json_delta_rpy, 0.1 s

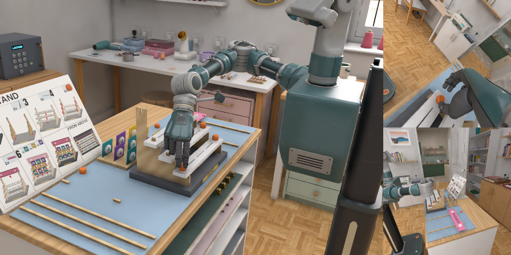R 371 121 115, -1 3 -100, -34 94 3, 31, tips 15 24 124, 24 70 125, 6 70 125, -10 41 66, -21 39 59. Base. Camera -57 938 624, 41 -82 -40, -89 -46 4

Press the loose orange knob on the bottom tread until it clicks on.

{"arm": {"position": {"x": -1.3, "y": 6.3, "z": 0.0}, "grip": 0.33}}
